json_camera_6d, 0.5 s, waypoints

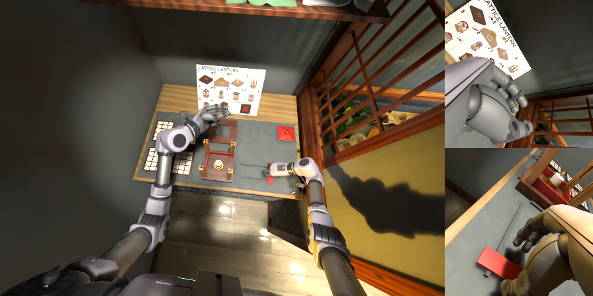R 289 161 895, 0 36 93, -99 -12 4, 50, tips 15 14 124, 23 79 125, 5 79 126, -11 40 66, -27 37 60. L 14 -140 591, 98 -18 9, 19 64 -75, 19, tips 15 -30 125, 22 -64 125, 5 -64 125, -11 -40 66, -27 -38 59. Base. Camera 949, 0 -36 -93
{"right": {"position": [0.289, 0.161, 0.895], "rotation": [-0.123, 0.925, -0.359, -0.992, -0.116, 0.043], "gripper": 0.050, "thumb": [0.015, 0.014, 0.124], "index": [0.023, 0.079, 0.125], "middle": [0.005, 0.079, 0.126], "ring": [-0.011, 0.040, 0.066], "little": [-0.027, 0.037, 0.060]}, "left": {"position": [0.014, -0.140, 0.591], "rotation": [-0.081, -0.747, -0.660, 0.188, 0.638, -0.746], "gripper": 0.019, "thumb": [0.015, -0.030, 0.125], "index": [0.022, -0.064, 0.125], "middle": [0.005, -0.064, 0.125], "ring": [-0.011, -0.040, 0.066], "little": [-0.027, -0.038, 0.059]}, "base": [0.000, 0.000, 0.000]}

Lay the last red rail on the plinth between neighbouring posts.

{"right": {"position": [0.289, 0.161, 0.895], "rotation": [-0.123, 0.925, -0.359, -0.992, -0.116, 0.042], "gripper": 0.051, "thumb": [0.015, 0.014, 0.124], "index": [0.024, 0.079, 0.125], "middle": [0.005, 0.079, 0.126], "ring": [-0.012, 0.040, 0.066], "little": [-0.027, 0.037, 0.059]}, "left": {"position": [0.019, -0.151, 0.580], "rotation": [0.055, -0.570, -0.820, 0.227, 0.807, -0.545], "gripper": 0.019, "thumb": [0.015, -0.030, 0.125], "index": [0.022, -0.064, 0.125], "middle": [0.005, -0.064, 0.125], "ring": [-0.011, -0.040, 0.066], "little": [-0.027, -0.038, 0.059]}, "base": [0.000, 0.000, 0.000]}
